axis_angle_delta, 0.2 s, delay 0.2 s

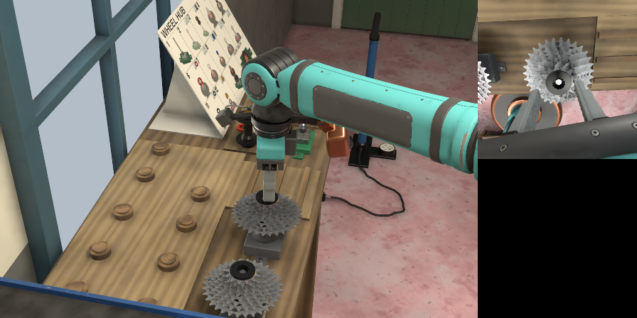R 552 -216 142, 1 0 -100, 30 -95 0, 50. Base. Camera 262 747 896, 28 -77 -57, -94 -34 0

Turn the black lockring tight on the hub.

position: -4.1 1.8 5.9
base: 0.0 0.0 0.0
